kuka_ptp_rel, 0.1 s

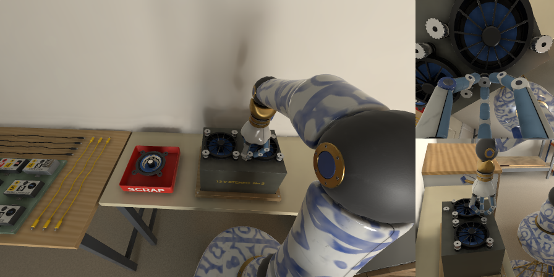R joints -15 4 -12 113 1 63 160, 426 25 213, 0 0 -100, -92 -38 -1, 20, tips 0 -18 146, 15 9 146, -16 9 146. Torso joints 486. Base. Camera 20 155 711, 69 4 -73, 5 -100 0

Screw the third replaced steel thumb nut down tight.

PTP_REL {A1 0.21, A2 -0.08, A3 0.20, A4 -0.13, A5 -0.02, A6 0.22, A7 -4.03}
GRIP(21.9)
SET_index({index_x 0.1, index_y 1.2, index_z 0.1})
SET_middle({middle_x -0.4, middle_y 1.2, middle_z 0.3})
